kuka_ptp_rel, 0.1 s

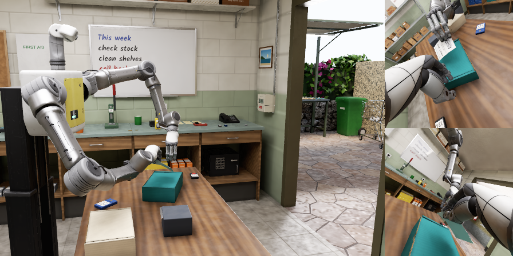R joints 33 34 -74 105 -9 3 49, 463 120 175, 13 71 -70, 13 68 72, 0, tips 18 45 134, 25 58 135, 7 57 135, -11 55 131. L joints 93 66 -146 103 13 23 47, 523 299 143, -2 4 -100, -9 99 5, 30, tips 15 -28 134, 25 -74 135, 7 -74 135, -12 -75 131. Torso joints 867. Base. Camera 686 -1429 619, -2 98 -17, 100 2 0

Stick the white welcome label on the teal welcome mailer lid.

L: GRIP(29.8)
